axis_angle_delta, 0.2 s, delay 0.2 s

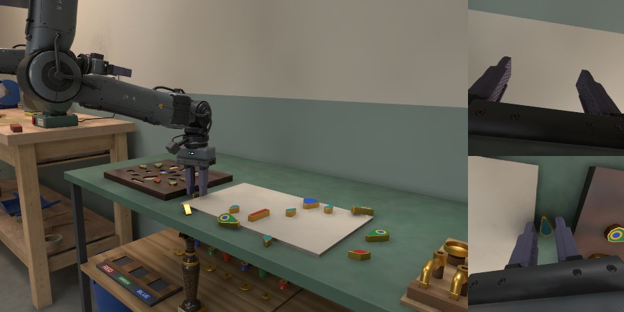R 318 -277 22, 0 -1 -100, -31 95 -1, 28. L 413 246 339, 98 -3 -17, 4 100 4, 94. Base. Camera -305 -985 323, 72 66 -21, 68 -74 1

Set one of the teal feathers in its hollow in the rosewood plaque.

right position: 0.1 0.0 0.0; rotation: 0.35 -0.89 -0.28 0.1; gripper: 0.0
left position: 0.0 0.0 0.0
base: 0.0 0.0 0.0
